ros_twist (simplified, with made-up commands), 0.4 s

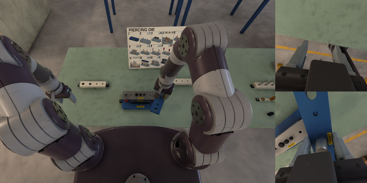R 374 -144 1024, 0 -1 -100, -41 -91 0, 56. L 330 380 1055, -1 0 -100, 0 -100 0, 63. Base. Head -1 61. Camera 9 0 1733, 48 -1 -88, -1 -100 0

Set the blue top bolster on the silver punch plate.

right_twist: {linear: {x: 0.047, y: 0.188, z: 0.010}, angular: {x: 0.01, y: 0.00, z: -1.72}}
right_gripper: {position: 0.046}
left_twist: {linear: {x: 0.001, y: 0.001, z: -0.001}, angular: {x: 0.00, y: 0.00, z: 0.00}}
left_gripper: {position: 0.063}
cmd_vel: {linear: {x: 0.000, y: 0.000}, angular: {z: 0.000}}
head: {pan: 0.00, tilt: 0.00}
